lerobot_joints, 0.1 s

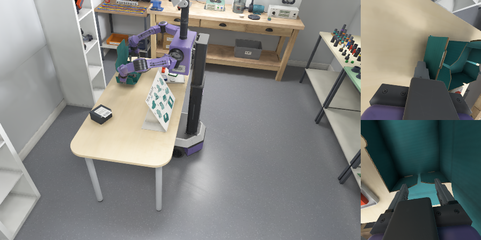R joints 87 39 82 91 -65 -95 -11, 535 -164 92, 1 0 -100, 100 4 1, 71. L joints 108 51 44 104 -59 -37 49, 515 181 60, 19 -43 -88, 4 -90 44, 0. Torso joints 706. Base. Camera -256 1954 1315, 11 -74 -66, -98 -19 6
{"right_j1.pos": 86.6, "right_j2.pos": 39.3, "right_j3.pos": 81.5, "right_j4.pos": 91.2, "right_j5.pos": -64.6, "right_j6.pos": -94.7, "right_j7.pos": -11.5, "right_grip.pos": 75, "left_j1.pos": 108.2, "left_j2.pos": 50.7, "left_j3.pos": 44.3, "left_j4.pos": 104.3, "left_j5.pos": -59.3, "left_j6.pos": -36.6, "left_j7.pos": 49.3, "left_grip.pos": 0, "t1.pos": 705.8, "forward.pos": 0.0, "left.pos": 0.0, "turn_left.pos": 0.0}

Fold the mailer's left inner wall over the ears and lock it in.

{"right_j1.pos": 85.5, "right_j2.pos": 39.0, "right_j3.pos": 81.2, "right_j4.pos": 90.5, "right_j5.pos": -65.2, "right_j6.pos": -93.9, "right_j7.pos": -12.1, "right_grip.pos": 77, "left_j1.pos": 117.2, "left_j2.pos": 46.7, "left_j3.pos": 38.4, "left_j4.pos": 111.1, "left_j5.pos": -74.3, "left_j6.pos": -30.2, "left_j7.pos": 67.3, "left_grip.pos": 0, "t1.pos": 705.1, "forward.pos": 0.1, "left.pos": 0.0, "turn_left.pos": 0.0}
